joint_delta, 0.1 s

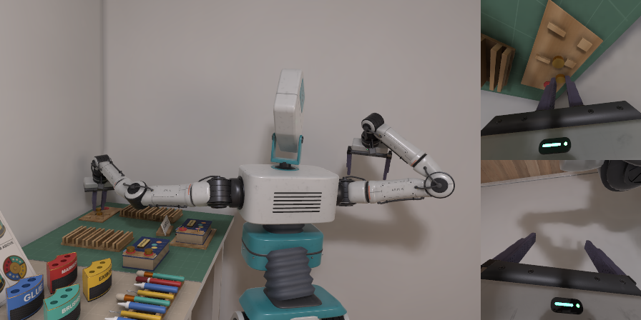R joints 73 135 5 135 -44 109 -120, 152 -391 287, 46 -33 -82, 58 81 1, 128. L joints 65 61 -28 43 58 -80 -14, 557 700 26, 43 12 -89, -28 96 0, 24. Torso joints 212. Base. Camera -1095 462 561, 95 -24 -17, -23 -97 6

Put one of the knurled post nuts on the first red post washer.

L554504498505490448475476 B500500500
